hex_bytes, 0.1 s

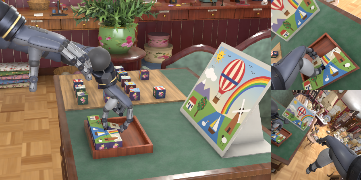R -159 265 773, 20 98 5, 95 -21 24, 96, tips 15 -12 123, 21 106 124, 4 106 125, -13 107 122, -28 104 102. L -60 528 1095, -28 96 -8, -94 -29 -19, 38, tips 16 -20 125, 24 -73 126, 6 -72 126, -10 -43 56, -22 -42 51. Camera 578, 1 35 94, 100 -2 0

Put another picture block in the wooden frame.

8008008008008008000008008008008008008008008008008008008008008008008008077C880080080084880181A7FF8007E58008007E7800800800800800800800
